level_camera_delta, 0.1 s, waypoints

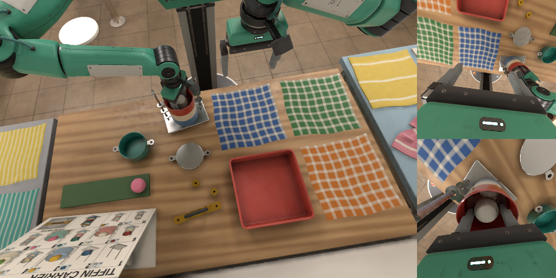R -154 640 410, -1 100 1, -36 0 -93, 63. L 76 385 338, 0 100 0, -99 0 -14, 110. Base. Camera 763, -6 93 36, 100 6 0

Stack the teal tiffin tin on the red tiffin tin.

R500437500499499500500 L499500500 B500499500
